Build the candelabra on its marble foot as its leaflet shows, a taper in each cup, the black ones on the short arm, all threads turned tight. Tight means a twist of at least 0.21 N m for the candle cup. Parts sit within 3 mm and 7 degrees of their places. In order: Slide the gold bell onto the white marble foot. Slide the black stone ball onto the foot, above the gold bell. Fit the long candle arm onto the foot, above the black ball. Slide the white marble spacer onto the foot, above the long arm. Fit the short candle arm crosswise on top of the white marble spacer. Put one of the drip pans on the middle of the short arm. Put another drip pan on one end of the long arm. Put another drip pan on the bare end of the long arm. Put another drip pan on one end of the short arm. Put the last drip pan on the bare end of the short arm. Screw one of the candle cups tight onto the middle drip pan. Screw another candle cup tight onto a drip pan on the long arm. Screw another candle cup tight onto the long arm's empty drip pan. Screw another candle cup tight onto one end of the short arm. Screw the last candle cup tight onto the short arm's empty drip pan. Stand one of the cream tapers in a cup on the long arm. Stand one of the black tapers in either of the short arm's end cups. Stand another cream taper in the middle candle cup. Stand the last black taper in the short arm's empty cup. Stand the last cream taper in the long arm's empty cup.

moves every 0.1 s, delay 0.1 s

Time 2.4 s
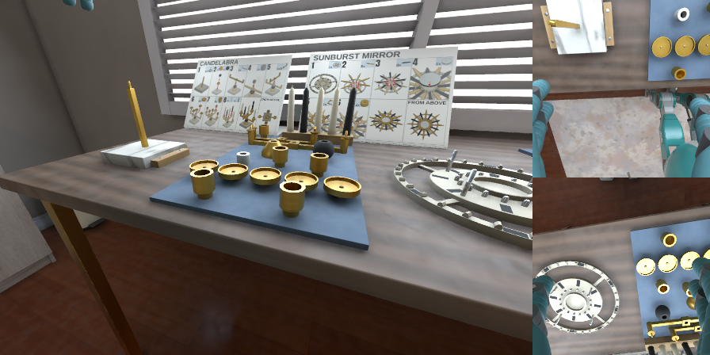C525 R534474290500600500410500543126t500425646i512574647m488574647e600427259 L444467339501600501591500458126t500575645i512426647m488426647e387436299 E525524

hold
R500497500e500502502 L500497500
R500490500e499504505 L500490499e500493500
R500482499501500500500e498501506 L500482499501500500500e500488500
R499475499e496496505 L499475499e500484501
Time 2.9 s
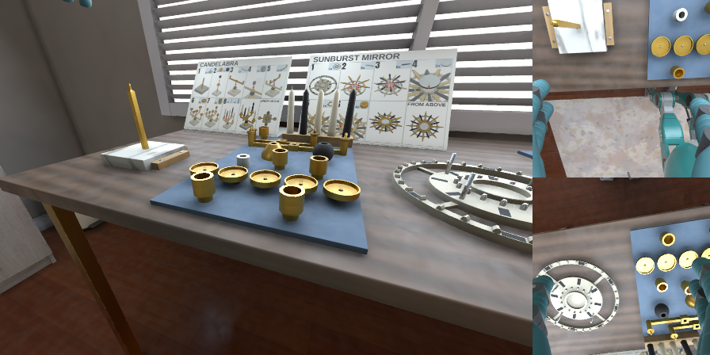C525 R534472289500600500410500543126t500425646i512574647m488574647e600429260 L444465339501600501591500458126t500575645i512426647m488426647e387436299 E525525

R499475499501500499500e496490503 L499475499501500500500e500480500
R500476499e496486500 L500475500e500477498
R500478500e496485497 L500477500e500478498
R500480500e496485496 L500479499500500499500e500480498
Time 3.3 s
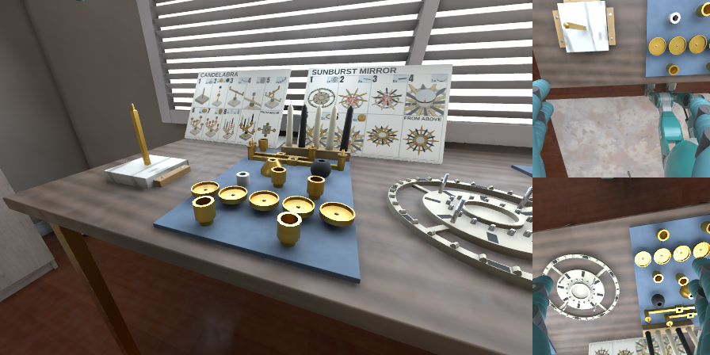C525 R535472288500600502410500544126t500425646i512574647m488574647e600436259 L446464339501600503590500457126t500575645i512426647m488426647e389438300 E525524

R499481499e496484495 L499482499e499480497
R499480500e496484494 L500481500e500480498
R500482501e496486493 L500481500e501481499
R501486501e495489492 L501485501e502484500
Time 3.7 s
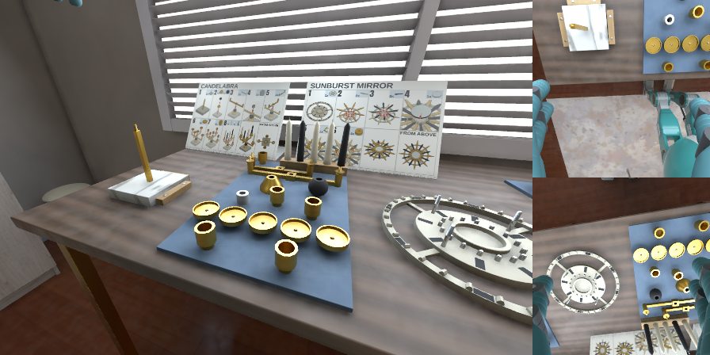C524 R532473285501600502411500546126t500425646i512574647m488574647e595439252 L444465337502600502590499456126t500575645i512426647m488426647e387439298 E525524

R501492501499500501500e495493491 L501493502499500501500e502487500
R500500502e497502496 L501501503e503497503
R501504502e499507501 L501505502499500501500e503504504
R501503501499500500500
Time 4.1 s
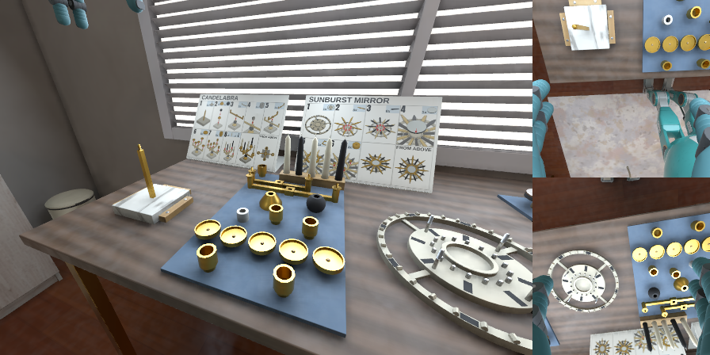C525 R530480284499600500410499544126t500425646i512574647m488574647e591446249 L441473335501600501590500457126t500575645i512426647m488426647e385444294 E525524

L500496500
hold
E501501
E510508
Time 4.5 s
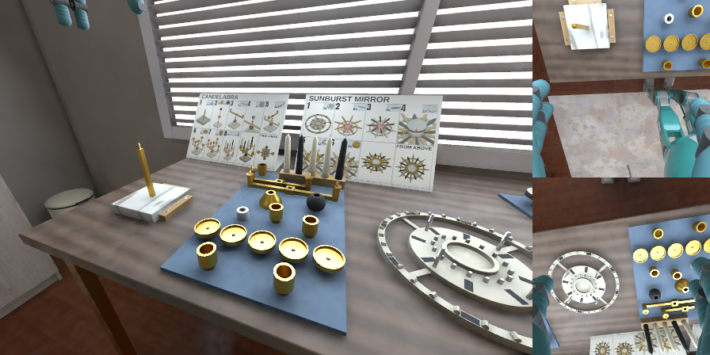C525 R530479284500600500410500544126t500425646i512574647m488574647e591447250 L441472335501600501590500457126t500575645i512426647m488426647e385444295 E525525

E524519
E530525
E524519
hold
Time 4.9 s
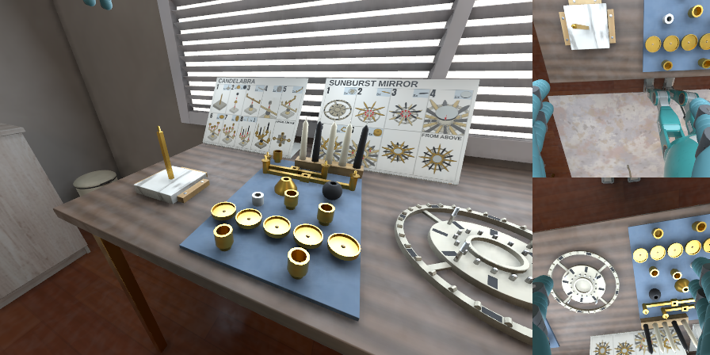C527 R536479283500600500413500550126t500425646i512574647m488574647e594446244 L451472340501600501587500451126t500575645i512426647m488426647e392444304 E530529

hold
hold
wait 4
B501502502
B502506505
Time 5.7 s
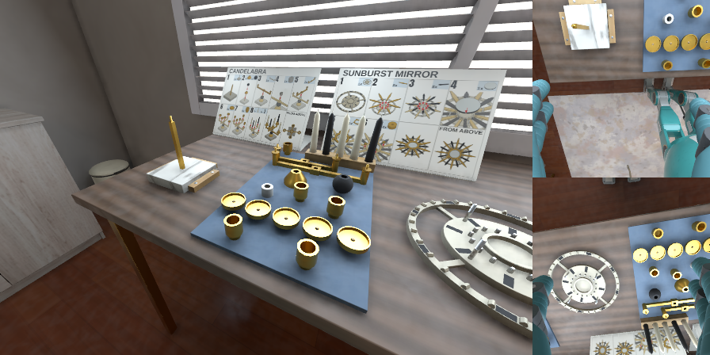C529 R539478281500600500416500554126t500425646i512574647m488574647e595446240 L456471342501600501585500447126t500575645i512426647m488426647e396443309 E532530

R499500501 B503510508
B504514510
B505517513
B506521517
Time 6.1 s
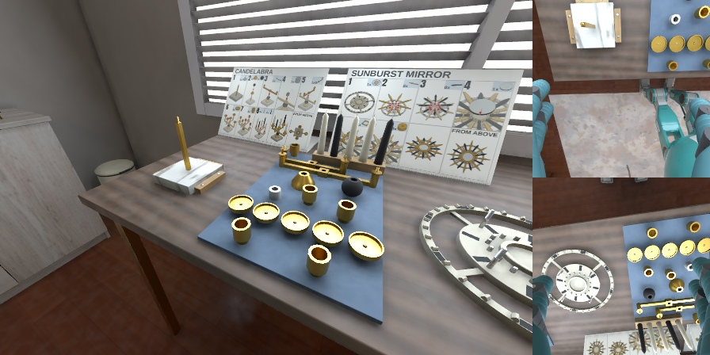C530 R539480281499600500416499554126t500425646i512574647m488574647e595447241 L456472342501600501585500447126t500575645i512426647m488426647e396445308 E532530

B507524519
B507527521
B508530524
B509532526
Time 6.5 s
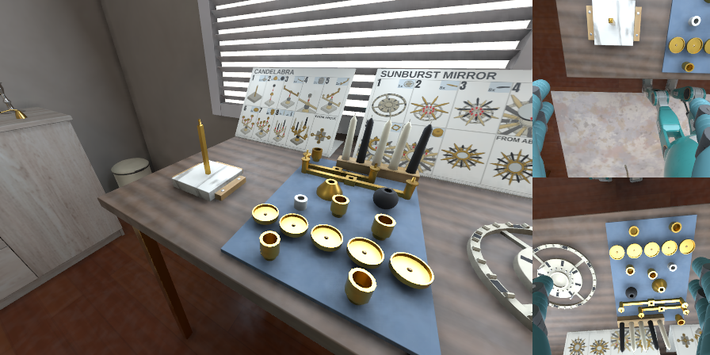C530 R536478283499600500416500554126t500425646i512574647m488574647e593445243 L454471344501600501585500447126t500575645i512426647m488426647e393443311 E532530

B510534527
B510536528
B510537529
B510538530
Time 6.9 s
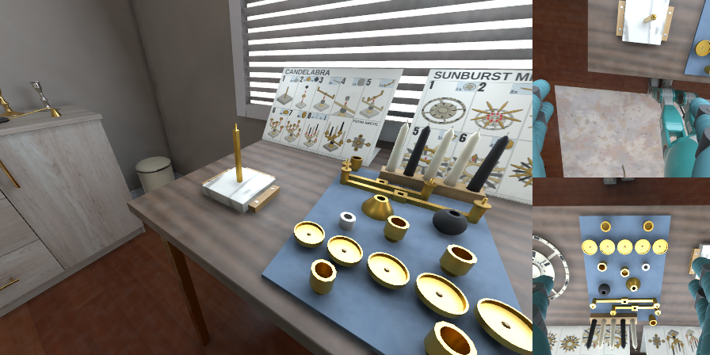C530 R538480285500600500415500553126t500425646i512574647m488574647e595448244 L455473345501600501585500448126t500575645i512426647m488426647e395445311 E532530

B510539531
B511539531
B511538531
B510538530
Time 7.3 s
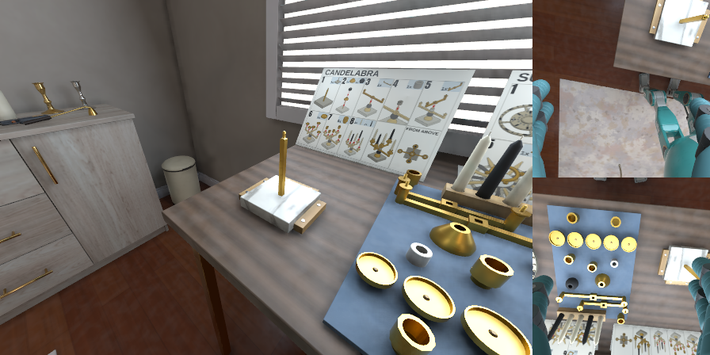C530 R537480285500600500415500553126t500425646i512574647m488574647e594447245 L454473345501600501586500448126t500575645i512426647m488426647e394445310 E532530

B510537529
B510535528
B509534527
B508532525
